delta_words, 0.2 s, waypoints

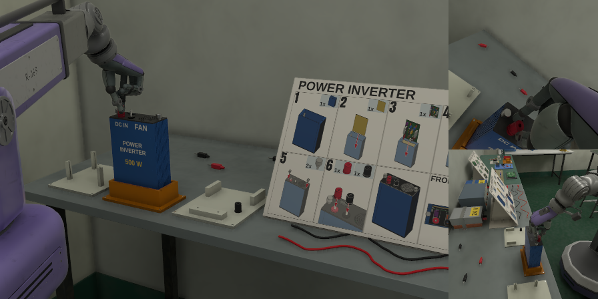R -242 315 1376, 0 100 0, 57 0 83, 0, tips 7 38 122, 24 57 122, 7 36 83, -9 30 76, -17 31 65. Base. Camera 535, -1 29 96, 100 2 0

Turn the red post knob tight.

R right 0 open 1t510511495i496491497m500499499r500500500l500500500 B500500500
